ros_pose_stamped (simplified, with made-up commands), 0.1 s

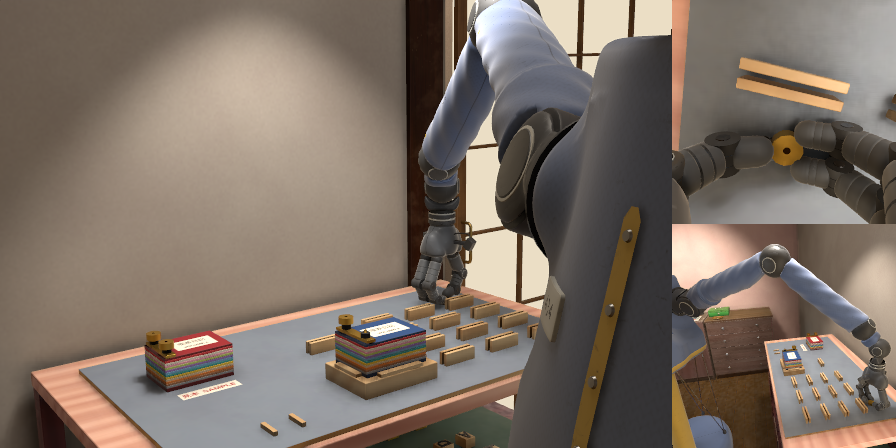R 15 -1165 14, 0 0 -100, 77 64 0, 14, tips 0 -20 158, 15 17 161, -15 16 160. Base. Camera 381 585 552, -7 -98 -20, -100 8 -2
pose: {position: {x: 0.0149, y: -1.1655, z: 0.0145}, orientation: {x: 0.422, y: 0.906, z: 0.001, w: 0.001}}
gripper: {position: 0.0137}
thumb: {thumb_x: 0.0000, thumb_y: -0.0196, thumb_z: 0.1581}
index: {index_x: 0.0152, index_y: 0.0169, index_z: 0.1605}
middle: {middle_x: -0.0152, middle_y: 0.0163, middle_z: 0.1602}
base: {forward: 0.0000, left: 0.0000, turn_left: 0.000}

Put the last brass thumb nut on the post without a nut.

pose: {position: {x: 0.0148, y: -1.1651, z: 0.0264}, orientation: {x: 0.423, y: 0.906, z: 0.001, w: 0.001}}
gripper: {position: 0.0000}
thumb: {thumb_x: 0.0000, thumb_y: -0.0159, thumb_z: 0.1568}
index: {index_x: 0.0152, index_y: 0.0125, index_z: 0.1579}
middle: {middle_x: -0.0152, middle_y: 0.0123, middle_z: 0.1580}
